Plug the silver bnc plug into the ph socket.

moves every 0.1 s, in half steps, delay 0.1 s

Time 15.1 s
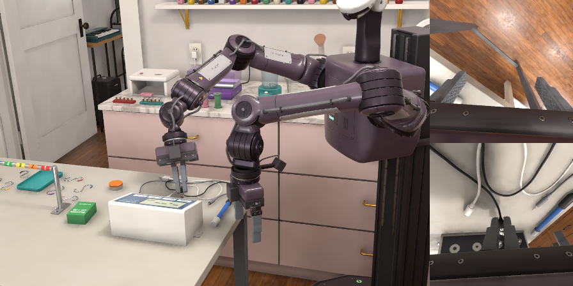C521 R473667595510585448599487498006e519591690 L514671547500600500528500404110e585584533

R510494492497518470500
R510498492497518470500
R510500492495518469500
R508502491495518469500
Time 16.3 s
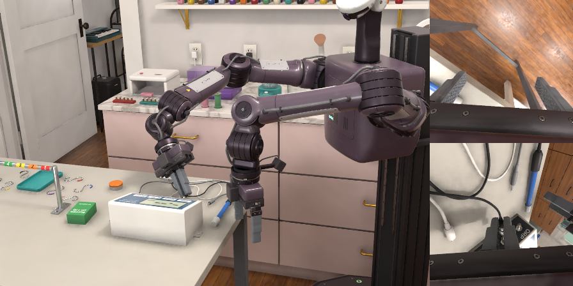C521 R476667590533568435574438473006e516604687 L514671547500600500528500404110e585584533

R503498502
R503496502
hold
hold
hold
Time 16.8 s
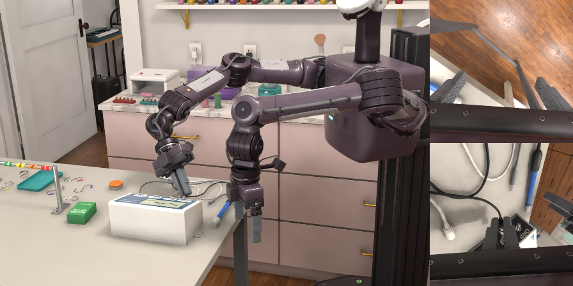C521 R476666590533568435574438473006e516604687 L514671547500600500528500404110e585584533

R500498493
R496498484499502502500
R494500480
R495498481
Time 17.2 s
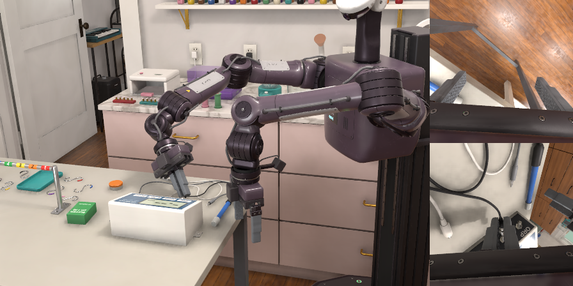C521 R475666587532568435574439473006e516604685 L514671547500600500528500404110e585584533

R497498486
R499498495497502501500
hold
R502498504500500500500
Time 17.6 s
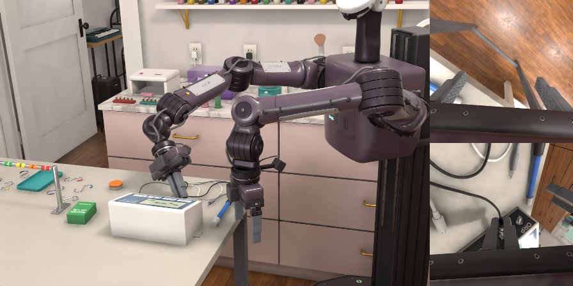C521 R474666584532568434574439473006e517606681 L514671547500600500528500404110e585584533

hold
hold
hold
R502500501
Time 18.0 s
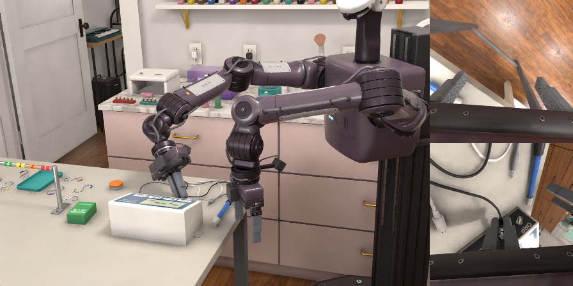C521 R474666584532568434574439473006e517606680 L514671547500600500528500404110e585583533

R503500499
R503500499
R501498498
R501498498
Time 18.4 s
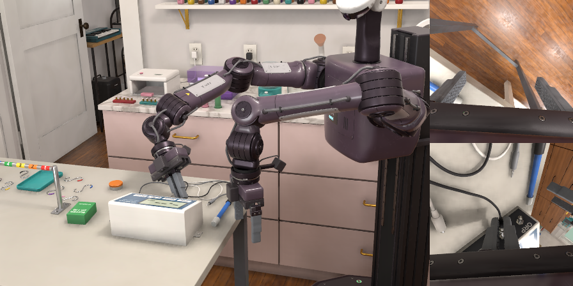C521 R473667583532568434574439473006e517606679 L514671547500600500528500404110e585584533

R501498498
R500498496
R500498496
hold
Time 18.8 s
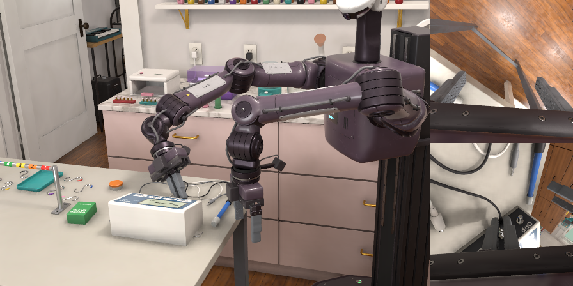C521 R473667583533568435574439473006e518606678 L514671548500600500528500404110e585584533

hold
R500498496496502495500
R499500495494502487500
R500500493493502484500
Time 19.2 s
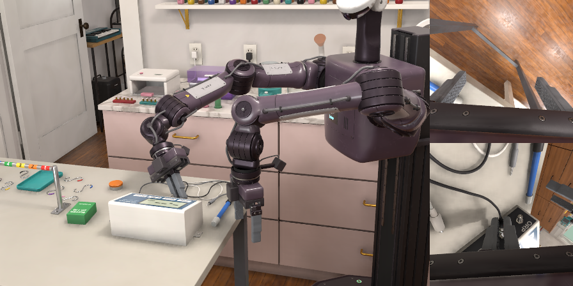C521 R473667582535566434572436473006e518607677 L514671548500600500528500404110e585584533

R500498493494502487500
R499498490494502487500
R499500490494502487500
R500500493494502487500
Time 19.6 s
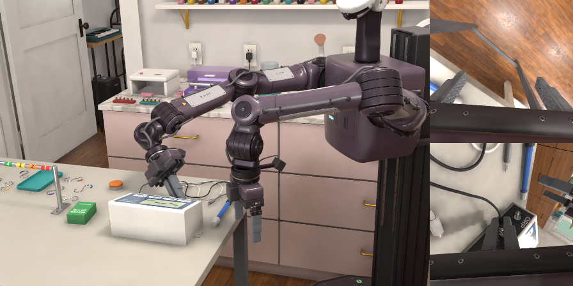C521 R472666581542559431564427476006e520613671 L514671548500600500528500404110e585584533

R501500491494502487500
Re515532479
hold
R503502495e493496512
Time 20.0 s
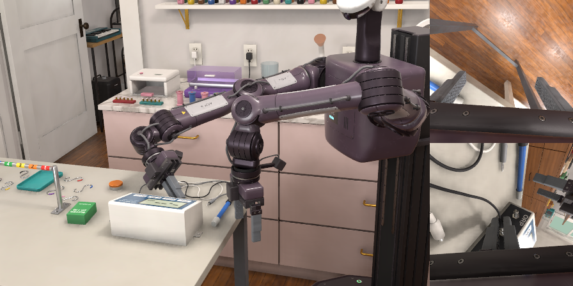C521 R472666581547553430558421479006e523620665 L514670548500600500528500404110e585584533

R504502500499502502517e484490526
Re493498515
hold
R505500499
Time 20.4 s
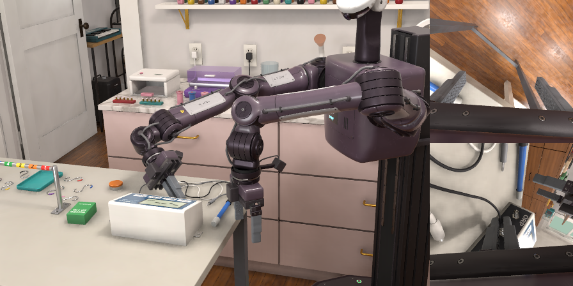C521 R472666581547553430558421479010e521618669 L514671547500600500528500404110e585584533

hold
L502496504
R504496509501502503500
R505498508505502515500
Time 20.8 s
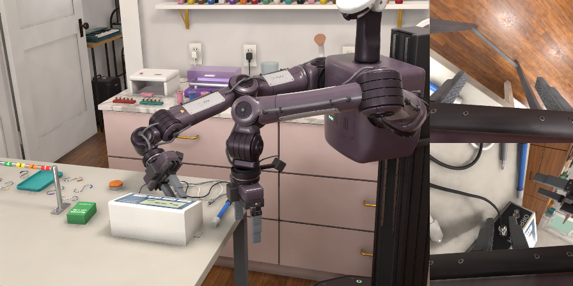C521 R472667581546554429558422478023e520617669 L514671547500600500528500404110e585584532

R507498504508500529500
R506498506511498535500
R504500505511500535500
R502498504511500535500
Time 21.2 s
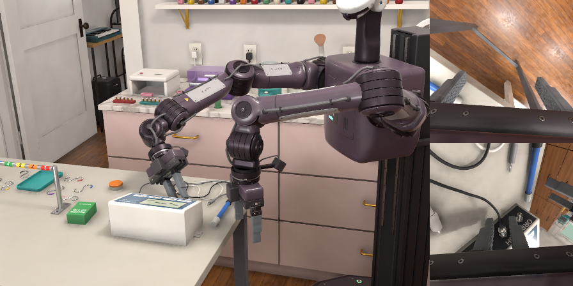C521 R473667581533567434573438473023e518608677 L514671547500600500528500404110e585584533

R502498504514500534500
R502498504514500534500
R502500504511500535500
R502498504511500535500
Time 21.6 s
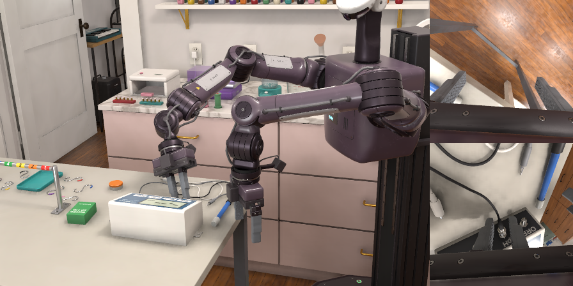C521 R473667581513580441587462468023e519597680 L514671547500600500528500404110e585584533

R501498505511500535500
R501498503511500535500
R501500503513500533500
R501500503514500534500
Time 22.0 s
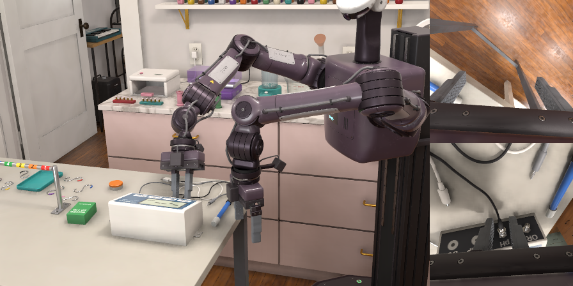C521 R473667582491586449593490466023e521589681 L514671547500600500528500404110e585584533

R501498503511500535500
R502498504511500535500
R502498504511500535500e515488476
R501498503511500535500
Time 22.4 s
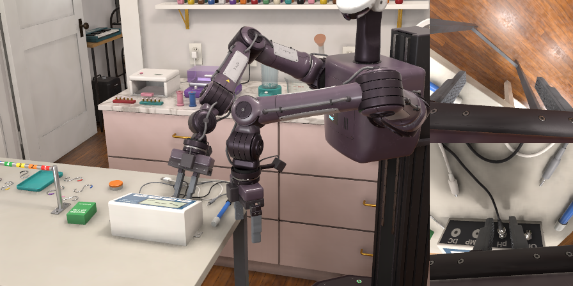C521 R473667582468585458592518466023e525583677 L514671547500600500528500404110e585584533

R501498503511500535500
R501498503513502536500 L501498503
R501498503513502533500e510508468
R502500504507500519500
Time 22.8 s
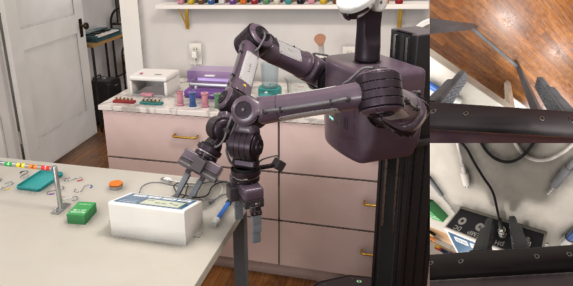C521 R472667582448578465585542469023e529580671 L514671547500600500528500404110e585584533

hold
hold
hold
R502496501e496510500
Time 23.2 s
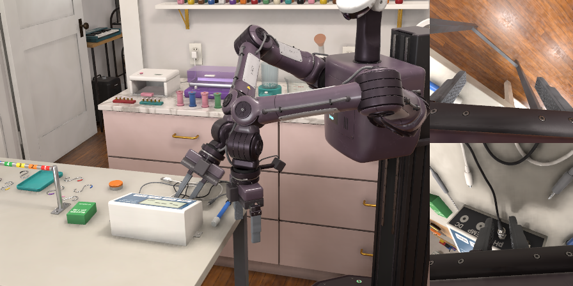C521 R472667582442575468581550470023e529581669 L514671547500600500528500404110e585583533

R502496501499500502476e492514502
hold
hold
hold
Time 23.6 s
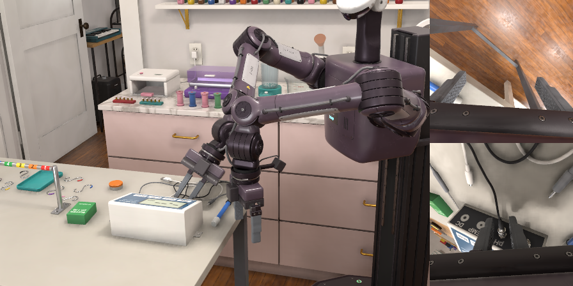C521 R472667582442575468581551470018e528582670 L514671547500600500528500404110e585584533

hold
hold
R502498501499500497500
R501498498495500485500
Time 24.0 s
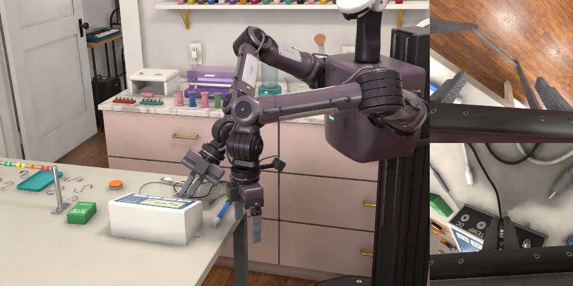C521 R472667582442575468581550470006e528582670 L514671547500600500528500404110e585584533

R500498496491500473500
R500498496487500467500
R500500496487500467500
R501500498486500468500 L502500501
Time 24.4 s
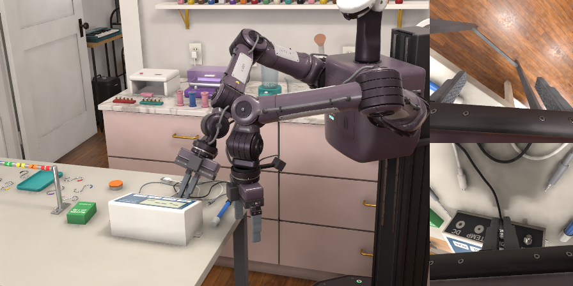C521 R472667582458583463589530467006e526584674 L514671548500600500528500404110e585584533

R501500498486500468500
R501498498486500468500
R501498498487500467500
R501498498487500467500
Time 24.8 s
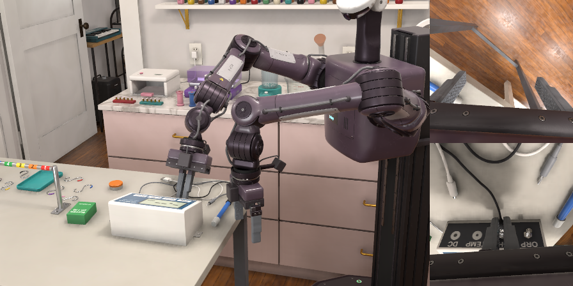C521 R472667582479587455594504466006e522589679 L514671547500600500528500404110e585584533

R501498498486500468500
R501498498486500468500
R501498498486500468500
R501498498486502468500
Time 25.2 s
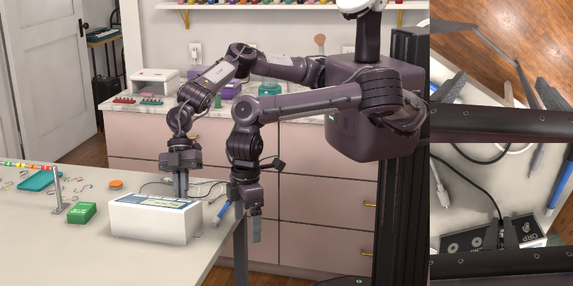C521 R473667582502585447592477467006e519595680 L514671548500600500528500404110e585584533

R501498498487502467500
R501498498487500467500
R503500499488500469500
R504500505493502481500
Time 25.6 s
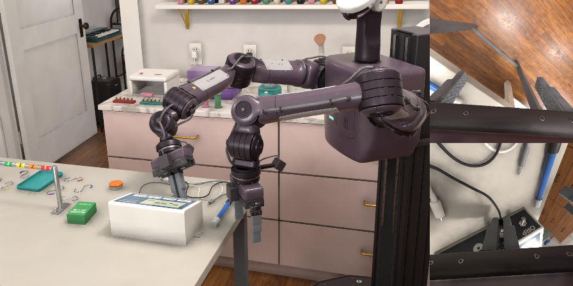C521 R473667582520577440584455470006e518602678 L514671548500600500528500404110e585584533

R505500510
hold
hold
L502496504
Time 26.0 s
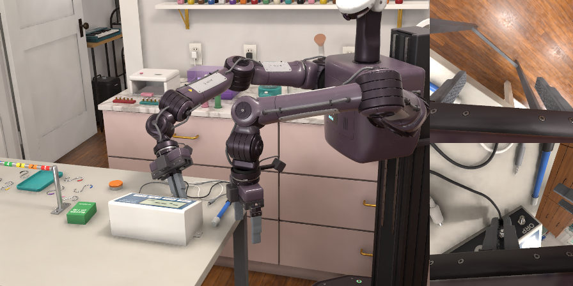C521 R473667582525573437580447471006e518605678 L514671547500600500528500404110e585584532

hold
R506498509
R502500504
R501500498501498498527
hold
R500496504
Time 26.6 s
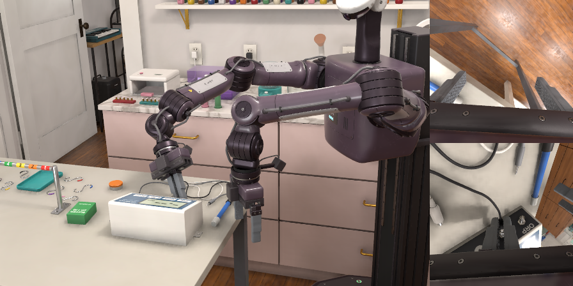C521 R473667582526573437580447471006e518605677 L514671548500600500527500404110e585584533

R496480519 L500500500
R489460533501502503500e497474524
R493448535502502508500e497462531
R499446532504500512500e501460526
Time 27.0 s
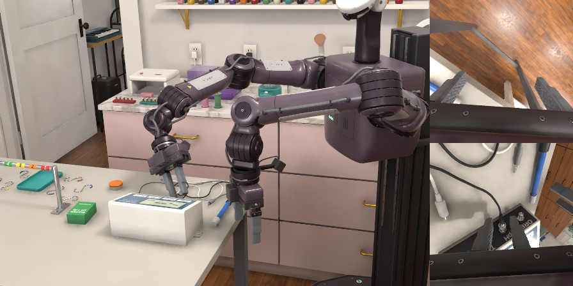C521 R471663585525574438580448471033e518602680 L513671547500600500528500404110e585584533

R502444524505500515500e506458520 L503498502
R502446520506500518500
R504444521506500520500
R505446519506500520500
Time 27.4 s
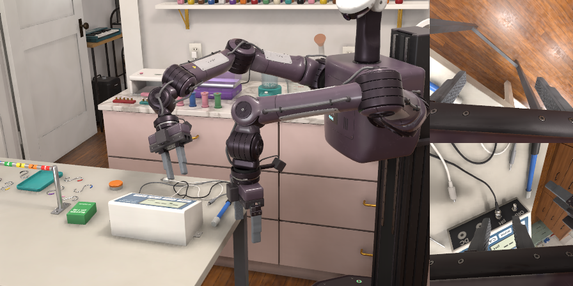C521 R471651590517579440585458469033e519591687 L514671547500600500528500404110e585584533

R503466514504500512500
hold
hold
hold
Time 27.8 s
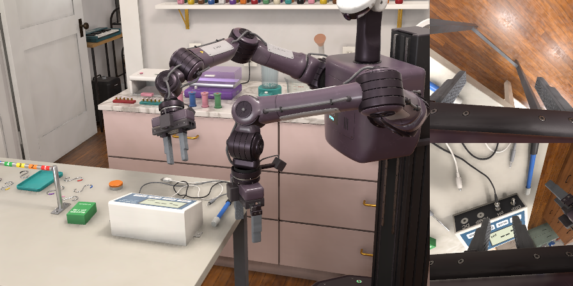C521 R471643592509582443589468467033e521585690 L514671547500600500528500404110e585584533

hold
hold
hold
hold
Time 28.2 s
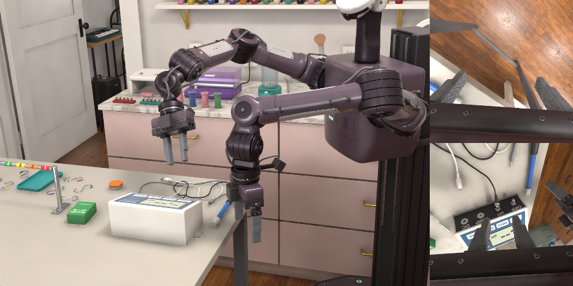C521 R471644592509582443589467467033e521585690 L514671547500600500528500404110e585584533

hold
hold
hold
hold
